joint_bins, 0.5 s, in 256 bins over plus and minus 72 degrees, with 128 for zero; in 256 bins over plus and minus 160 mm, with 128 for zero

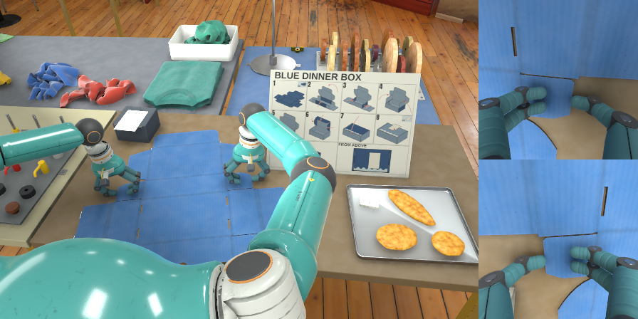R joints 85 39 -62 55 83 -83 -69, 617 -164 3, -2 12 -99, -19 97 12, 32, tips 0 -25 130, 12 24 131, -12 24 131. L joints 85 57 -75 85 89 -71 -34, 552 196 4, 3 -13 -99, -18 97 -13, 32, tips 0 26 130, 12 -24 130, -12 -24 130. Torso joints 449. Base. Camera -206 -256 805, 75 10 -65, 9 -99 -5

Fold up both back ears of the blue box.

128 129 129 130 129 127 130 62 128 128 128 128 128 128 128 128 128 129 128 129 129 129 127 128 60 128 127 127 128 128 128 128 128 128 128 128 128 128
